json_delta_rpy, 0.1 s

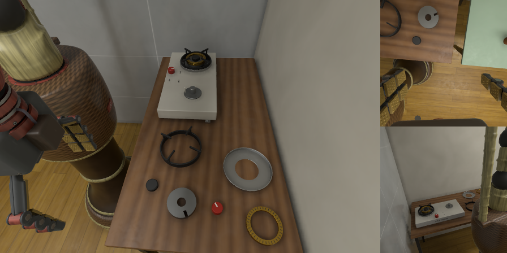R 300 -433 1176, 0 0 -100, 0 -100 0, 132. Base. Camera 511 -588 1501, 2 64 -77, 100 -6 -3

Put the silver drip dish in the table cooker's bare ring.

{"arm": {"position": {"x": 0.2, "y": 0.0, "z": 0.1}, "grip": 0.70}}
